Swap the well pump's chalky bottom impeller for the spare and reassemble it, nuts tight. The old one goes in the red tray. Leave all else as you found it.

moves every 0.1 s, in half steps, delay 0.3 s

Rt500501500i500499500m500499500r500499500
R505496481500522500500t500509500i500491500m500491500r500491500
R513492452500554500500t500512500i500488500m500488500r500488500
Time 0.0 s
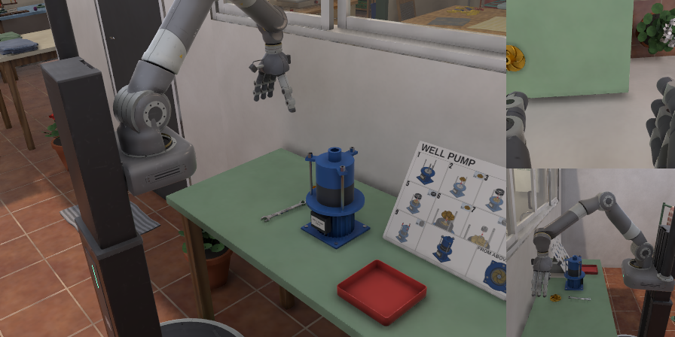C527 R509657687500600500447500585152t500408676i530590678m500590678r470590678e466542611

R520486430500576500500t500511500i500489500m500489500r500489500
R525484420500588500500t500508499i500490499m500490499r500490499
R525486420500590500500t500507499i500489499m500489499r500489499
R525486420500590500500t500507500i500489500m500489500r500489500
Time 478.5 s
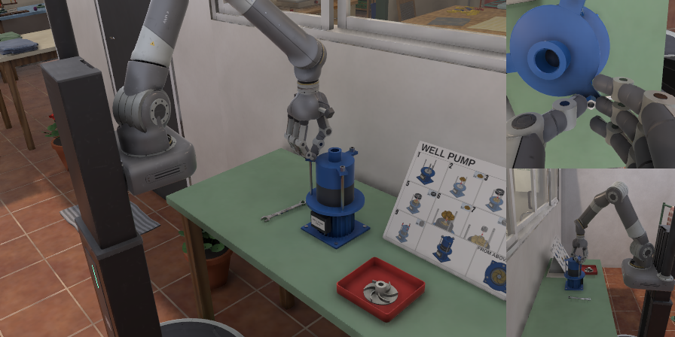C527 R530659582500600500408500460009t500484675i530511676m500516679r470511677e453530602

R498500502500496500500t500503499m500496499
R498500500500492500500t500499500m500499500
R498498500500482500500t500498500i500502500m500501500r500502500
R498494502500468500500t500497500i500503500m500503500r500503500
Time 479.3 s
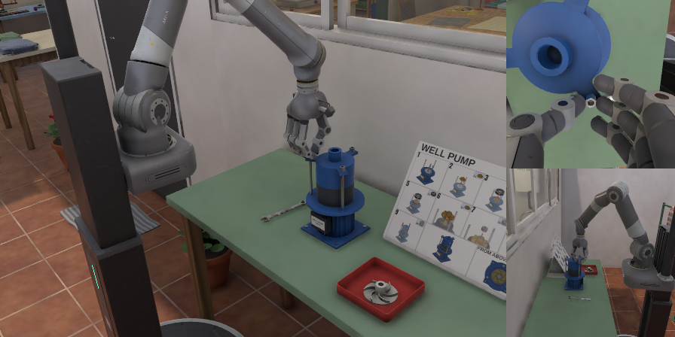C527 R529658582500600500422500437014t500481676i530514676m500518679r470513677e453528598

R500498500500396500500i500503501m500500499r500504501
R500500500500396500500
R500500500500398500500i500502501
R500500500500398500500t500499500
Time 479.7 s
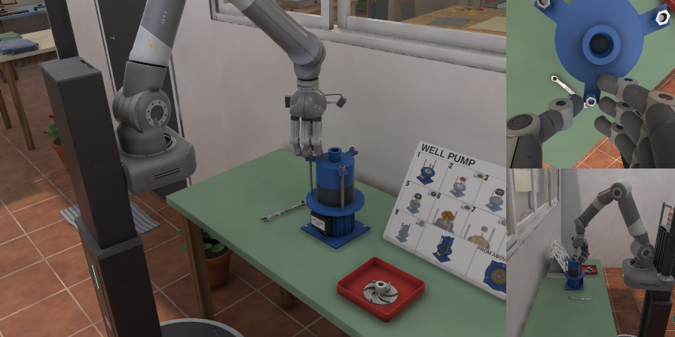C527 R529657582500600500500500400018t500479676i530518677m500520678r470518678e453526590

R500500500500396500500
R503502504500396500500
R502502500500396502500
R500498498500396502500
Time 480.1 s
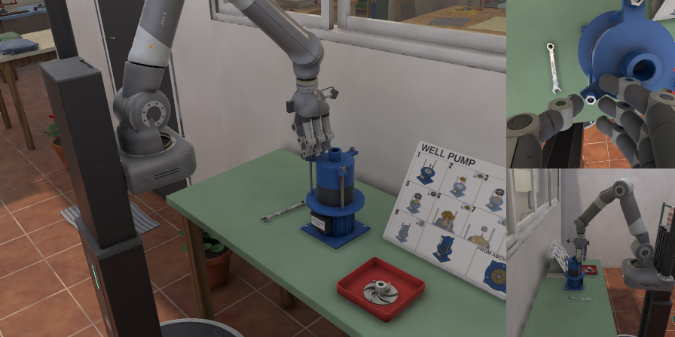C527 R529657582501600500564499423018t500478676i530519678m500520678r470519678e453524584

R500498498500398500500
R500500500500396500500
R500500502500396500500
R500500500500398500500
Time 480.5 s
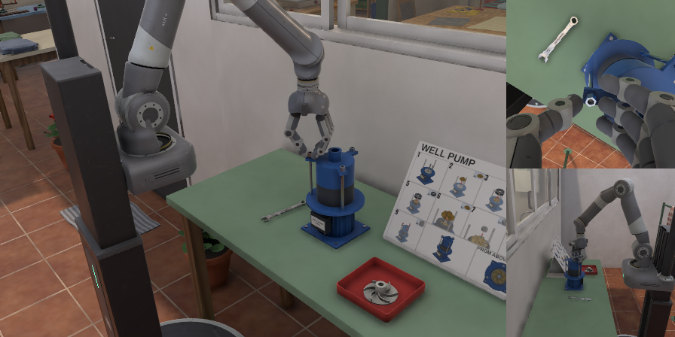C527 R529657582500600500600500502019t500478676i530520678m500520678r470519678e454524579

R500502500500396500500r500503501
R500500500500396500500r500501500
R500498500500398500500
R500500500498398500500
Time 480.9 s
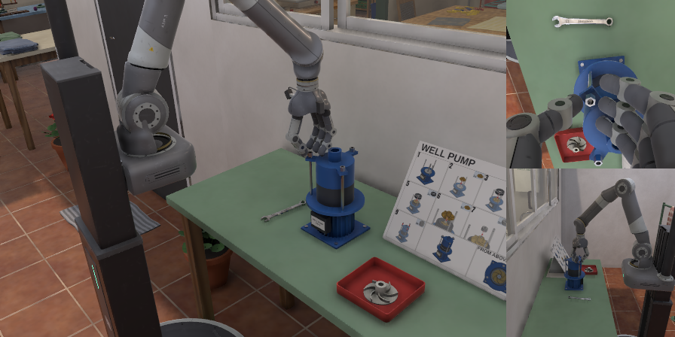C527 R529657582501600500575500566019t500478676i530520678m500520678r470519678e455523575

R500500500498396500500
R500500500500396502500
R500502498500396502500
R500506500500396500500
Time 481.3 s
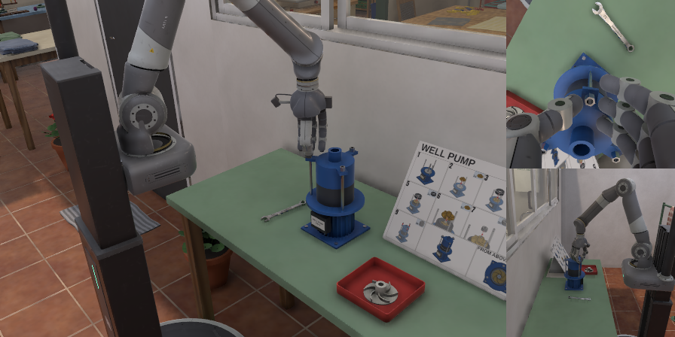C527 R529657582501600500506500600019t500478676i530520678m500520678r470519678e455523572

R500508500500396500500
R500508500500404500500
R500506500500442500500
R500502500500480500500
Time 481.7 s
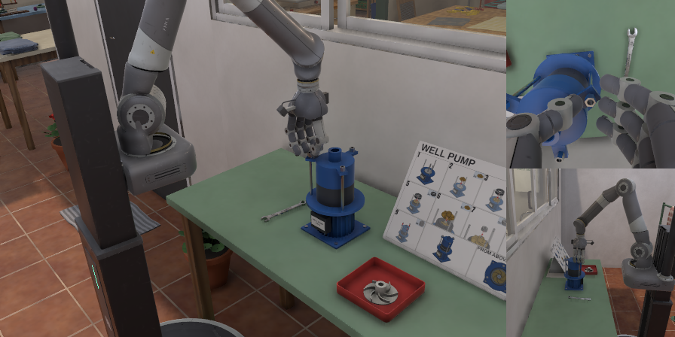C527 R529658582500600500433500574019t500478676i530520678m500520678r470520678e457524569

hold
hold
R500500500500504500500t500504500i500496500m500495500r500496500
R500500500500506500500t500505500i500495500
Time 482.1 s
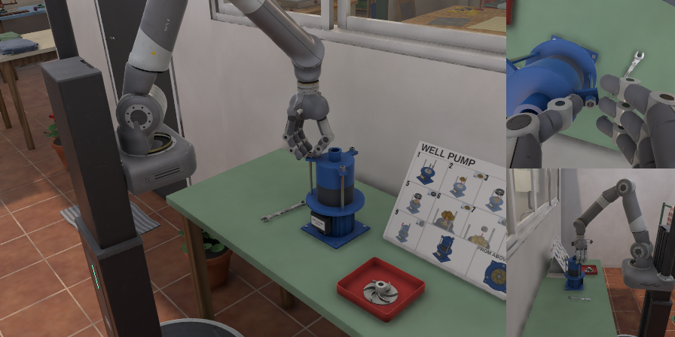C527 R529659582500600500416500554019t500478676i530520678m500520678r470520678e457524568

R500500500500512500500i500495500m500495500r500496500
R500500500500524500500t500505500i500495500m500495500r500495500
R500500500500558500500t500502499i500499499m500499499r500499500
R500500500500588500500t500504498i500499499m500497498r500499499
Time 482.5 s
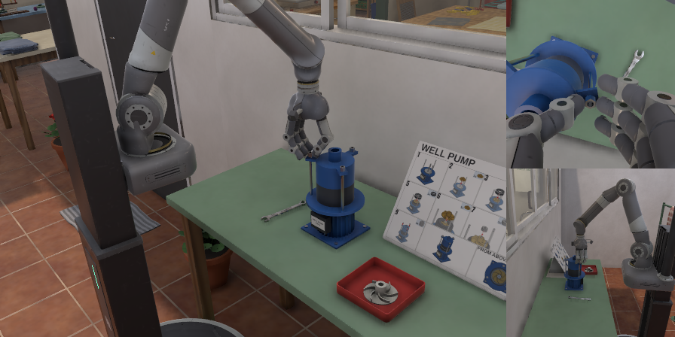C527 R529659582500600500420500560011t500482676i530515678m500516678r470516678e457524568

R500500500500602500500t500506497i500498499m500496498r500499499
R498500500500604500500
R498500500500604500500t500507497m500495498r500498499
R498498502500604500500t500506498
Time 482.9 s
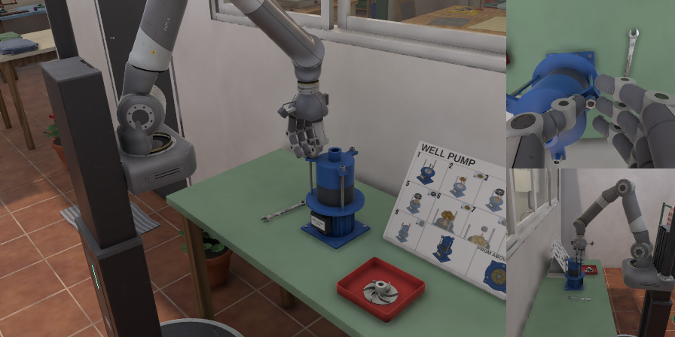C527 R530659582500600500464500593010t500483675i530513677m500516678r470514677e457524570

R498498502500604500500r500499500
R500500502500604500500
R500500502500606500500m500495499
R500498502500606500500t500506498i500499500
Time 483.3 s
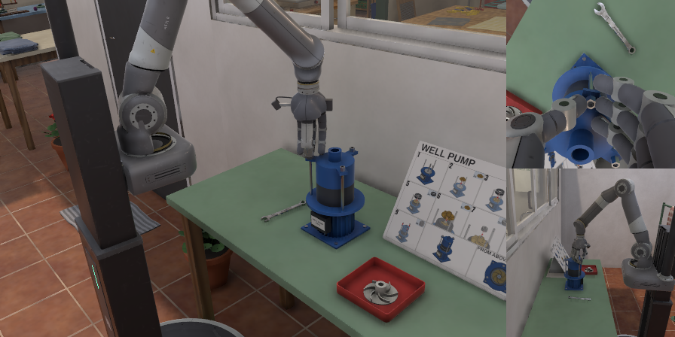C527 R529659582500600500551500586009t500483675i530512677m500516678r470512677e456524574

R500498502500604500500r500499500e493500525
R500498502500604498500m500494498
R502500500500604500500t500506498m500493498
R502500500500604500500
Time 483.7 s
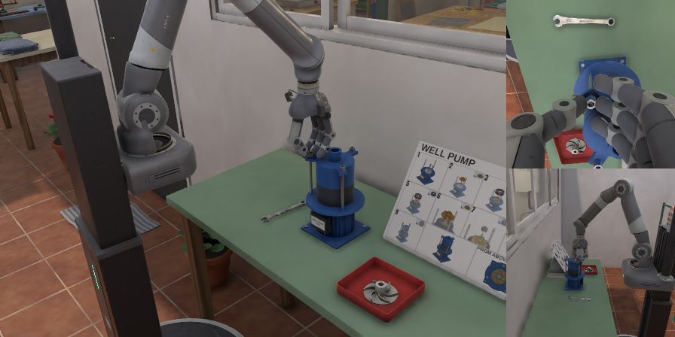C527 R529659582500600500595500532009t500484675i530511677m500516679r470511676e456524578

R502500500500604500500
R500500500500604500500
R500500500500604500500i500499500
R500500500500604500500
